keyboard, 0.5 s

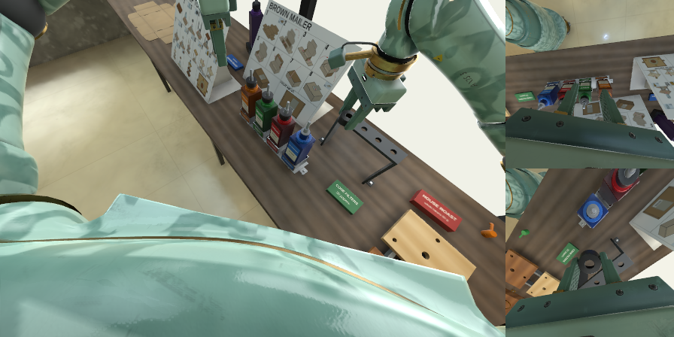R 230 314 287, 0 100 0, -6 1 100, 37. L -76 234 406, 0 100 0, -28 0 96, 40. Base. Camera 567, 0 90 43, 100 0 0

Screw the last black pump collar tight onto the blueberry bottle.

R> a71 f14 w18 q9 x5
